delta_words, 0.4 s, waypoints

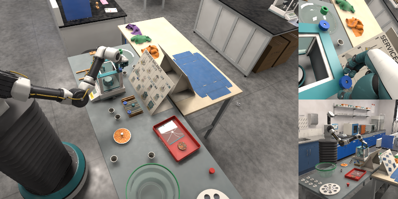R -147 879 1004, -1 100 0, 36 0 93, 34, tips 15 22 125, 24 71 125, 6 71 125, -10 40 66, -21 39 60. Base. Camera 1123, 5 76 64, 100 -6 0

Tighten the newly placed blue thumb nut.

R left 2 up 1 near 1 ccw 15 close 1t501500500i500500501m499501500r500500500l500500500 B500500500
